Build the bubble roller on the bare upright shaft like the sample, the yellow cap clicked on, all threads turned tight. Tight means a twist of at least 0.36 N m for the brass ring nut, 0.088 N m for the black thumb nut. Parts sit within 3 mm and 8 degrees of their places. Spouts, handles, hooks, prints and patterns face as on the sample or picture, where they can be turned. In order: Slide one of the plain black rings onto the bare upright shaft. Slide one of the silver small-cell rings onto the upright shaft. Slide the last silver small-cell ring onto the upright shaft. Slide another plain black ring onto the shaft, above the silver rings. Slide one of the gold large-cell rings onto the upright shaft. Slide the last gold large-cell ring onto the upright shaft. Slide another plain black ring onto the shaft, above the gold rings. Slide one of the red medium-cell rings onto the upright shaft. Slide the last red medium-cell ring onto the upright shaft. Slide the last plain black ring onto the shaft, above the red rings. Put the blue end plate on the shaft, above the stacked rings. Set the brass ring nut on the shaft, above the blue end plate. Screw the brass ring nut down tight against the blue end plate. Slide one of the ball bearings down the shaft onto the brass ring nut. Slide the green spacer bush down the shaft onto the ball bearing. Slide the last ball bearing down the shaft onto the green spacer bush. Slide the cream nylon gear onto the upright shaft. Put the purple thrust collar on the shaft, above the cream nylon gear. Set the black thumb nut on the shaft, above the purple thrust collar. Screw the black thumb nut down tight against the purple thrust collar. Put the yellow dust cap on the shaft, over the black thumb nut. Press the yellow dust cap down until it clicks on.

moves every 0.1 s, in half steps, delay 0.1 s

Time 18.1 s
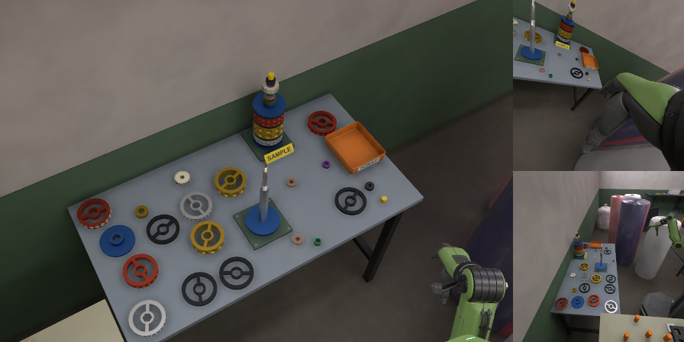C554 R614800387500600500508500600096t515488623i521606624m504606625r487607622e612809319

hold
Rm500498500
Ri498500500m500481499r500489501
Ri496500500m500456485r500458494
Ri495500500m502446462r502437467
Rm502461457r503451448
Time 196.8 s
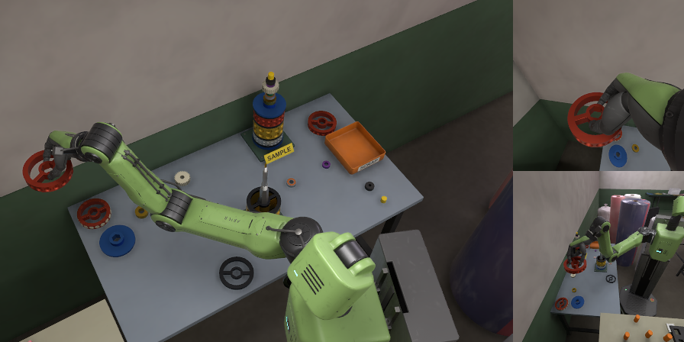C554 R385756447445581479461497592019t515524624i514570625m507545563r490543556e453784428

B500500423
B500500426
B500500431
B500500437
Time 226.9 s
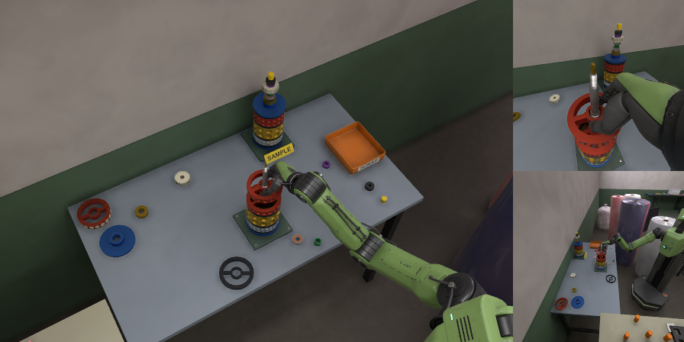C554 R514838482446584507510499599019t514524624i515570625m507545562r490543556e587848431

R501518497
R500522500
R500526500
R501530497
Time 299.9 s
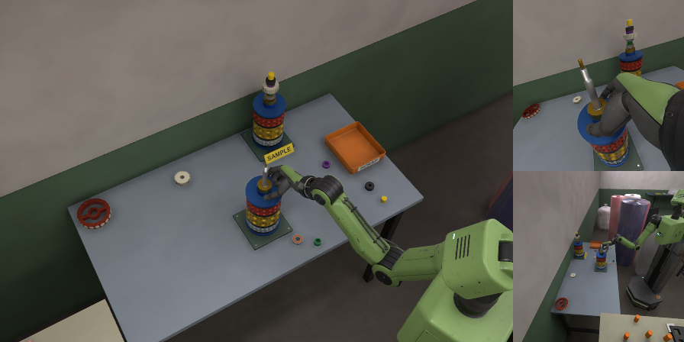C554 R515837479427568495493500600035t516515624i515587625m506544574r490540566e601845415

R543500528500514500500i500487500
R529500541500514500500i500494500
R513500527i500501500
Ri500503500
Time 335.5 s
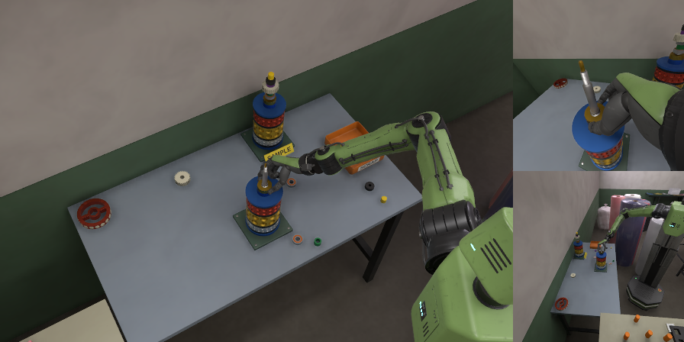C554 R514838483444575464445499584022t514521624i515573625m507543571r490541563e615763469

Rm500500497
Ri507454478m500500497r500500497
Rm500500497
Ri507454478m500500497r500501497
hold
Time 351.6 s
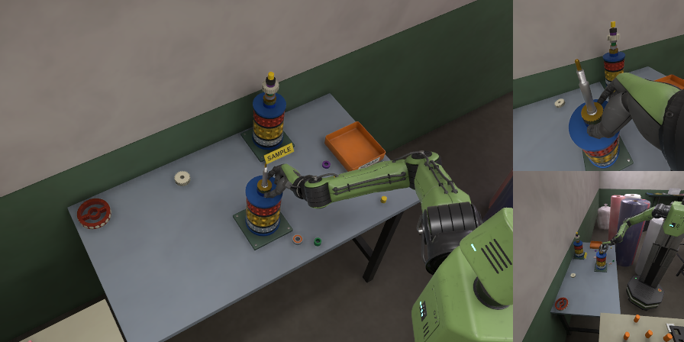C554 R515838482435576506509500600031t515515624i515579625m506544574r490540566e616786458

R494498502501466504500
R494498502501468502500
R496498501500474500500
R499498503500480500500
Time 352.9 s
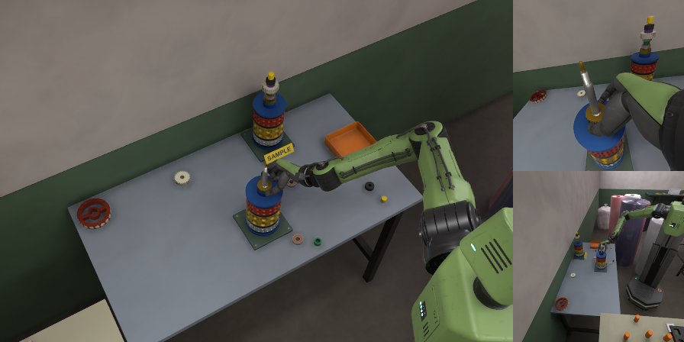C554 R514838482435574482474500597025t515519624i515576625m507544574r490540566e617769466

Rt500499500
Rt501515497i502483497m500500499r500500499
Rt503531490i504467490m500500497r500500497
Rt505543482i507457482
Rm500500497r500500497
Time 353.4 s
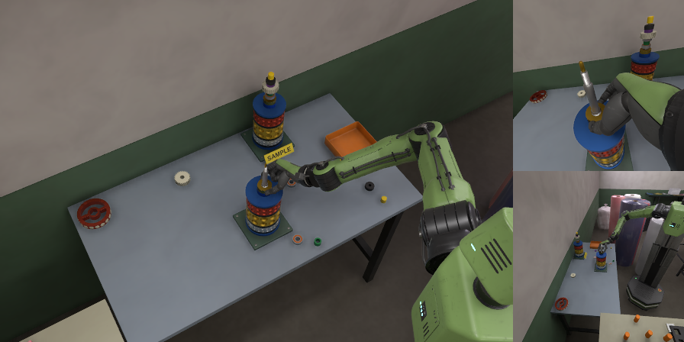C554 R514838482435574482474500597021t515522624i514574625m507544572r490540564e617769466

Rt505543481i508457481m500500497r500500497
Rm500500497
Rm500500497r500500497
hold
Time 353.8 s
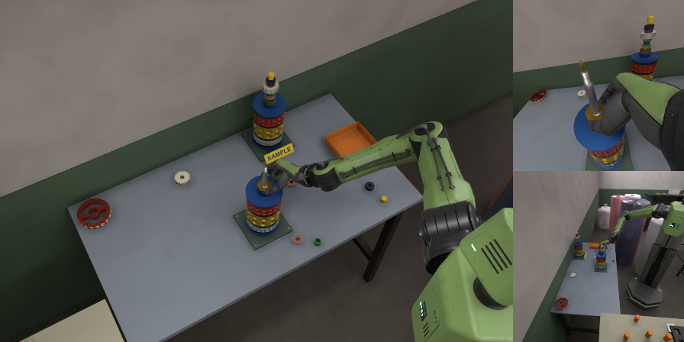C554 R514838482435574482474500597020t515524624i515574625m507544568r490540560e617769466

Rm500500497r500501497
R500500500502502499500
R500500500500508500500m500500497
R502500499500512500500m500501498r500501499
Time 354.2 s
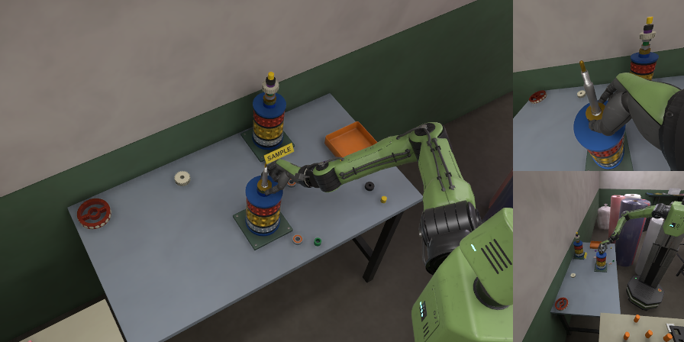C554 R514838482435574484476500597020t515524624i515574625m507544565r490541557e617770466

R501500497500516500500
R501500497500518500500
R502500499500518500500t506541482i506455480r500501499
R500500500502518499500
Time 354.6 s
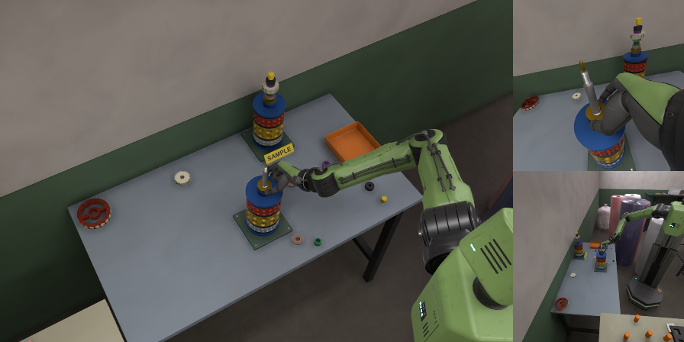C554 R514838481433573491487500599020t513525623i516575625m507545563r490542556e618774464

R500500500502520499500
R498500501499520498500
R498500501499520498500
R498498501499518498500t510539483i504454480
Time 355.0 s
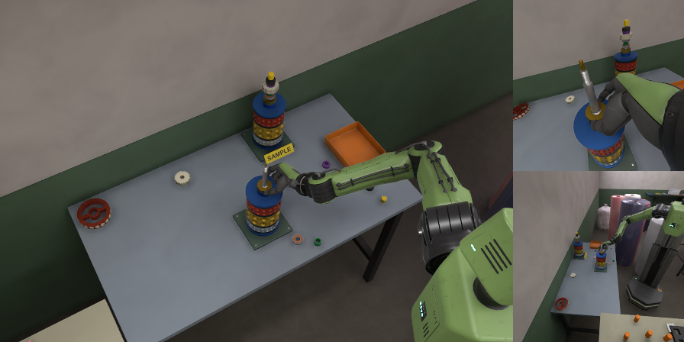C554 R514838481432574499499501600020t512526623i518576625m507545563r490543556e617781461

R501498502501514497500
R501498504501510497500
R501498504499508498500
R501498504499508498500t513538483
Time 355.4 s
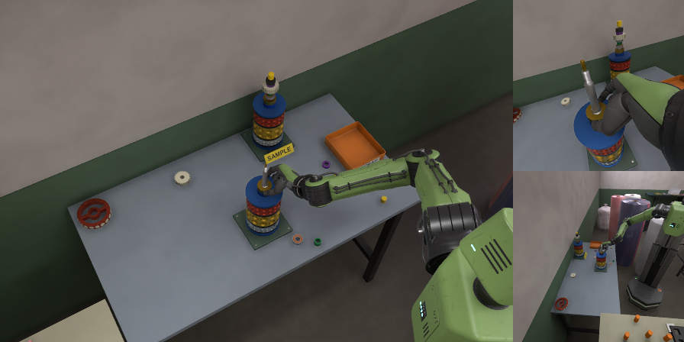C554 R514838481433575504507501600019t511526623i517577625m507545563r490543556e616786458

R501498502499510498500
hold
R501498504500508500500
R501498504499508498500t514539483
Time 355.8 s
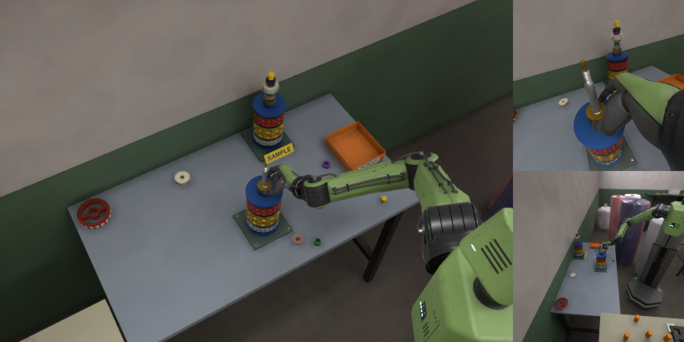C554 R514838481434575506510501600020t511526623i517577625m507545563r490543556e615788457

R501500502499508498500
R501500504500508500500
R501498504498508501500t515538483
hold
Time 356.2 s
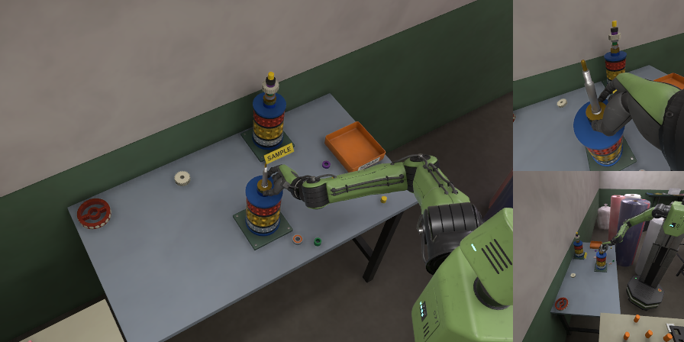C554 R514838481435575507513502599020t511526623i517577625m507545563r490543556e615789456

R501498504499506498500
Rt516539482i505454480
hold
R500500500500500500500
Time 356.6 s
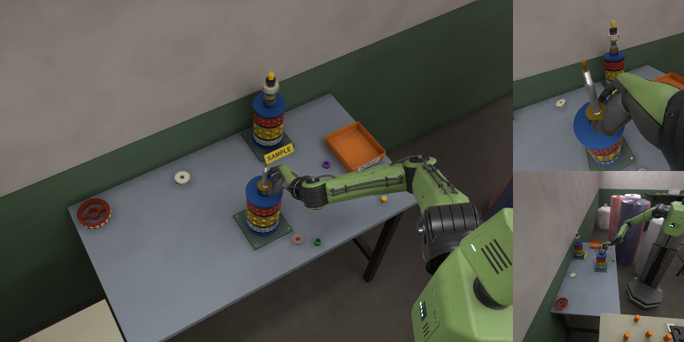C554 R514838481435576508514501599020t511526623i517577625m507545563r490543556e614790455

hold
Rt517539482
hold
hold
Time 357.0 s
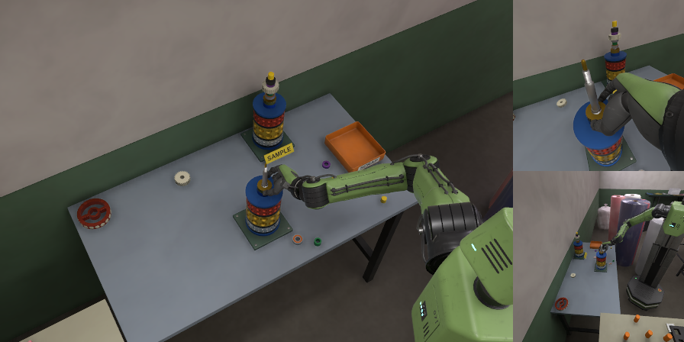C554 R514838481435576507512501599020t513526623i517577625m507545563r490543556e615789456

Rt509523493i501472493
Rt500502500i500497500
Rt499499500i500502500
Rt500498500i500503500
Rt500498500i500503500
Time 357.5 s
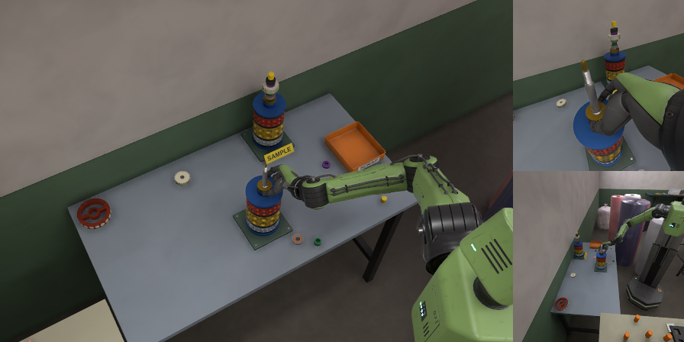C554 R514838481435576508513501599024t512523623i517579626m507545563r490543556e614790456

Rt501491500i500506500m500499502r500499502
Rt502488500i499506500m500499506r500499505
Rt502491501i499502500m500498507r500499505
Ri498498500m500500506r500499506
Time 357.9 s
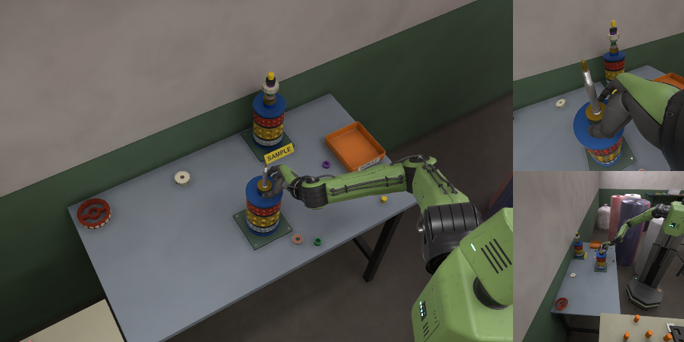C554 R514838481435576508514501599036t514513624i516585626m507544567r490542559e614790455

Ri499496500m500500505r500499505
Rr500499504
Ri500499500
Rm500500501
Rr500500501
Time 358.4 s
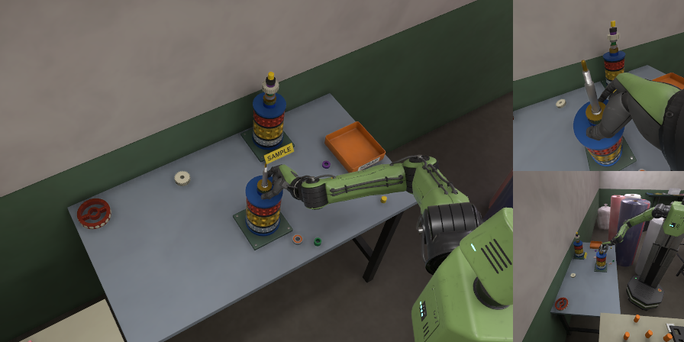C554 R514838481435576508514501599036t515511625i515582626m507543574r490540566e614790455

hold
R500496500500502500500
R501488497500506500500
R501482497500512500500
R503478497500514500500
R511476496500516500500
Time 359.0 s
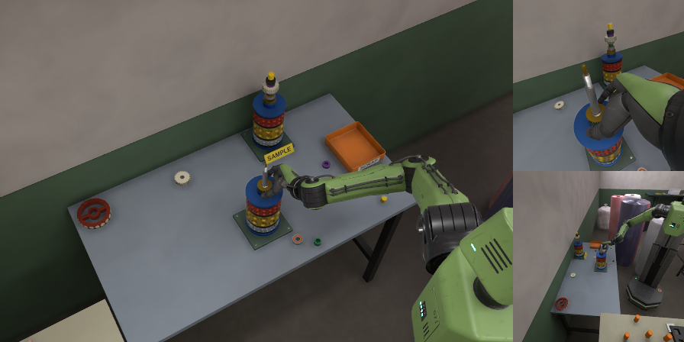C554 R514836481436576511519501598036t515511625i515582626m507543574r490540566e613790455

R521474495500520500500
R535478492500524500500
R549484490500526500500
R551478481503520495500t500504500i500495500
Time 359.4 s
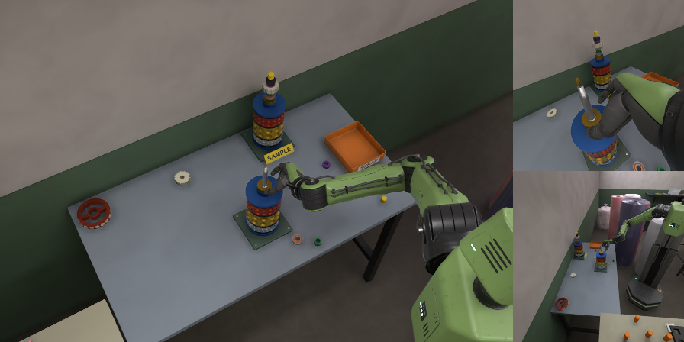C554 R519831480438576520533502594036t515511625i515582626m507543574r490540566e613789456

R534462463506504485500
R517446444508492480500t500504500
R509432432508484478500t501506499i501494499r500500499
R506432435506482479500t500501500i500500499r500499500
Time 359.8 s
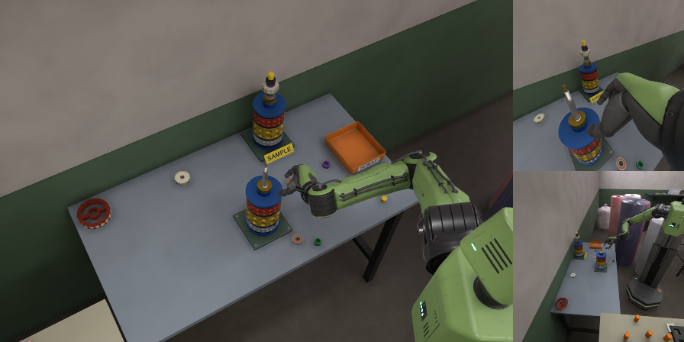C554 R527823473446580527538495592031t515515625i515577626m507543574r490540566e614788457

R506444447505484484500i500502500r500499500
R505462465503488489500r500500501
R501482485r500501500
R499496496
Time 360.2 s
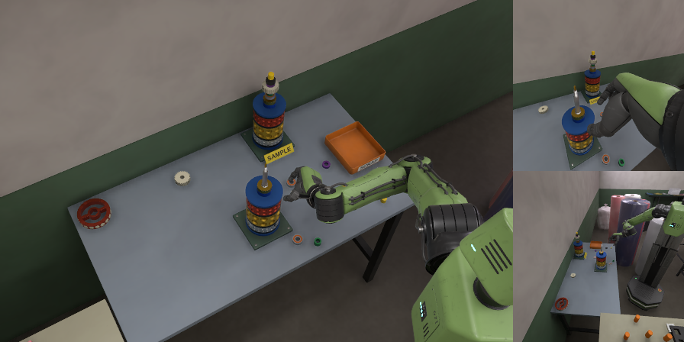C554 R529811461453585524526487596029t515516625i515577625m507543574r490540566e609790456

hold
hold
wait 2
B500500494
B500500483
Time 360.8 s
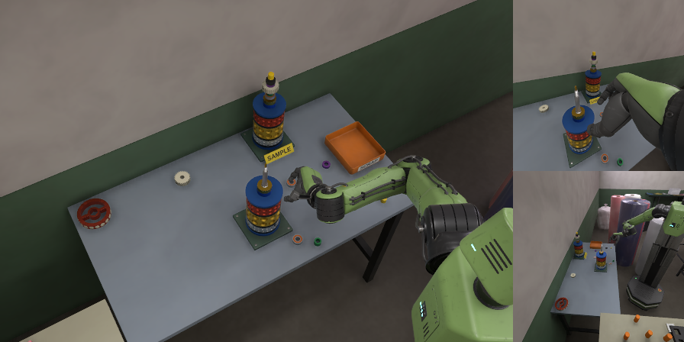C554 R529810460453585524526487596030t515516625i515578625m507543574r490541566e609791456

B500500470
R503500501 B500500458
B500500447
R503500501 B500500438
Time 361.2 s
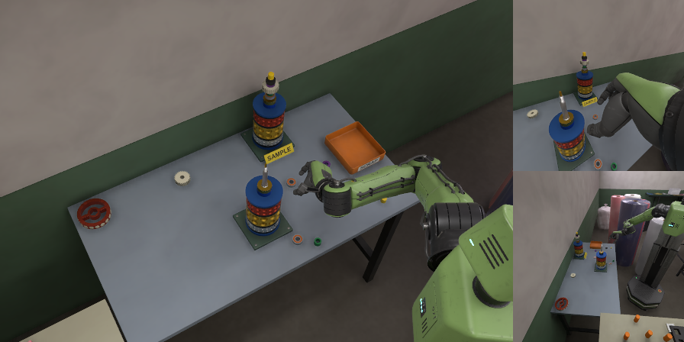C554 R538810467455585528533487593030t515516625i515578625m507543574r490541566e618791456

B500500432
R502498499500500500500 B500500428
B500500425
B500500425
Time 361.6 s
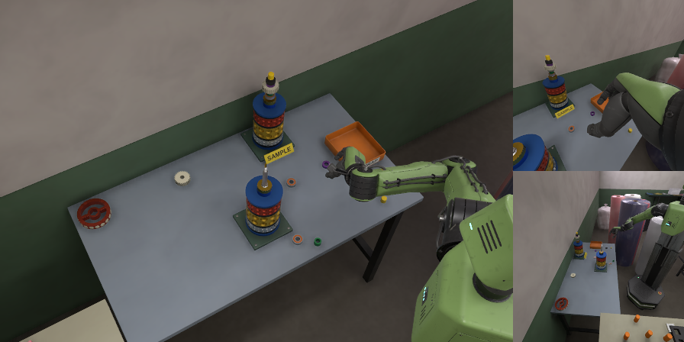C554 R565811481462585536552487585030t515516625i515578625m507543574r490541566e641790454

B500500427
B500500432
B500500438
B500500447
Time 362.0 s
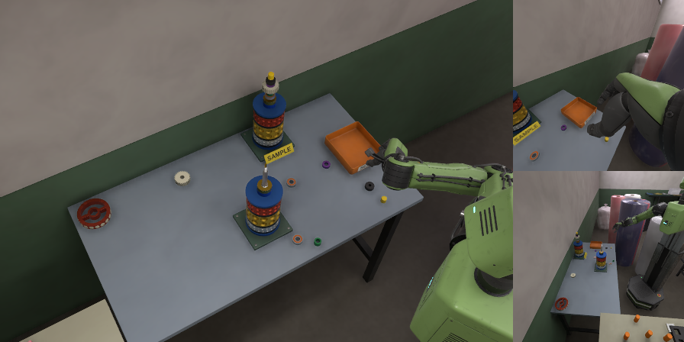C554 R597810489471585544569487571030t515516625i515578625m507543574r490541566e665790445

B500500456
B500500468
R498500501 B500500481
B500500493
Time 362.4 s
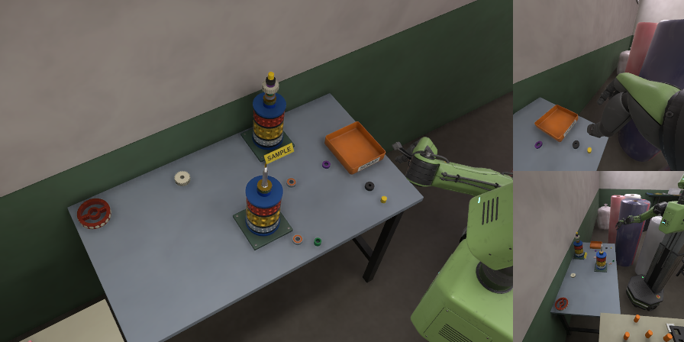C554 R617810490477585547578487561030t515516625i515578625m507543574r490541566e678790438

R496500499
hold
hold
hold
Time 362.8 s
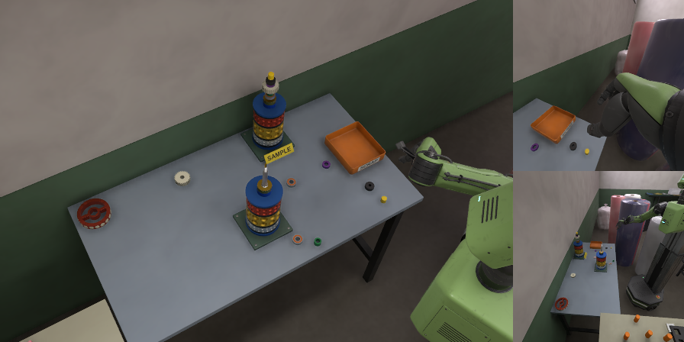C554 R619810490478585547579487560030t515516625i515578625m507543574r490541566e679791437

hold
R500508500e500508500
R500520500e500522500
R500534500e500534500
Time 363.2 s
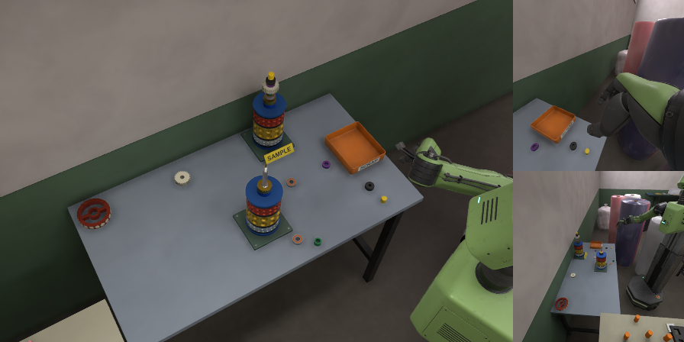C554 R619812490478585547579487560030t515516625i515578625m507543574r490541566e679791437

R498544501e499542498
R497554499e501546496
R499554498e503546495
R499550498e501544497
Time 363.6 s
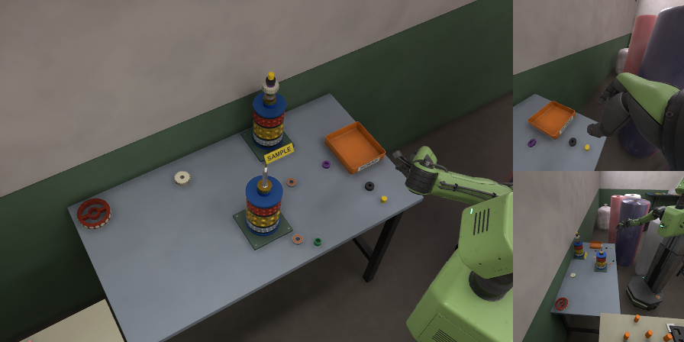C554 R619822490477585547579488560030t515516625i515578625m507543574r490541566e680800437

R497544499e500544500
R497544499e498544501
R497544499e498546501
R498546501e499544498
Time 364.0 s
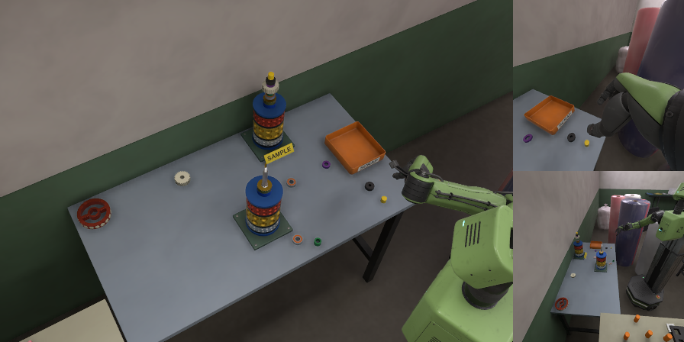C554 R619833490477585547579488560030t515516625i515578625m507543574r490541566e680810436

R498546501e500544500
R497544499e500544500
R497538499e498544501
R497528499e495542504
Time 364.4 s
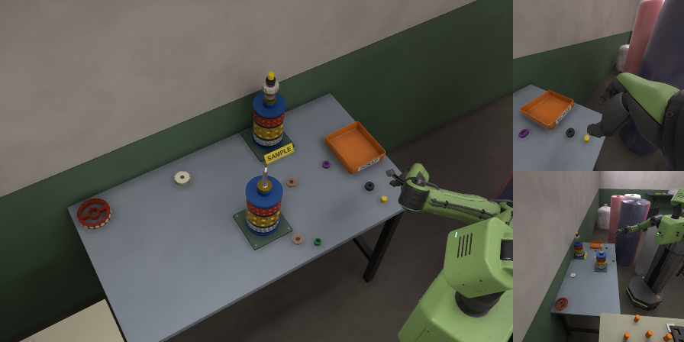C554 R619842490477585547579488560030t515516625i515578625m507543574r490541566e680820436

R499516498e496524501
R500506500
hold
hold
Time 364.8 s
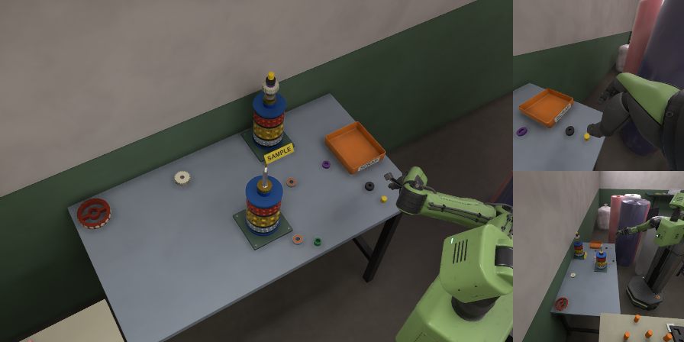C554 R619845490478585547579487560030t515516625i515578625m507543574r490541566e679826437

hold
hold
Rt500498500i500503501m499500503
Rt500490501i502512502m499503520
Rt500480501i505520501m498524542
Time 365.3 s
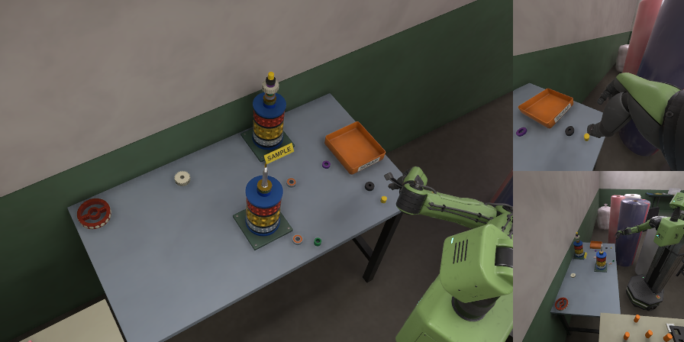C554 R619845490478585547579487560032t515515625i515580626m506543577r490541566e679826437

Rt500476499i506519499m500547544
Rt500483497i506515497m501551527
Rm502539508
Ri502504499m501520501
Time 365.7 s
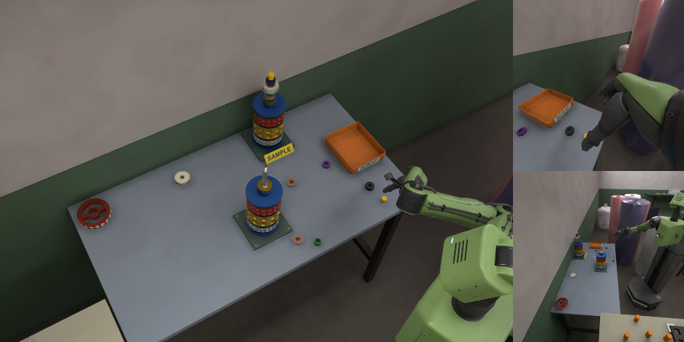C554 R619845490478585547579487560093t515490624i522604625m506592626r490541566e679826437

hold
hold
R484506508497490497500t500504501i500496501m500499499
R467514515492480496500t500515501i500488501m500491499
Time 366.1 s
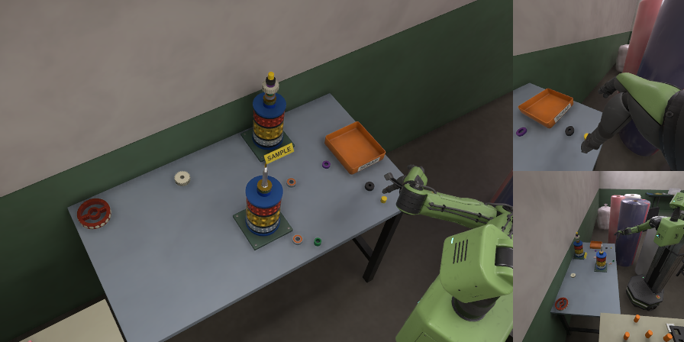C554 R618846490478585547578487561096t515488623i524606624m506606626r490541566e679826437

R452520520492474494500t500517502i500486501m500489500
R443524525489468491500t500513500i500489500m500488500
R437526527490466491500t500512500i500489500m500488500
R435528526490466491500t500511500i500489500m500488500
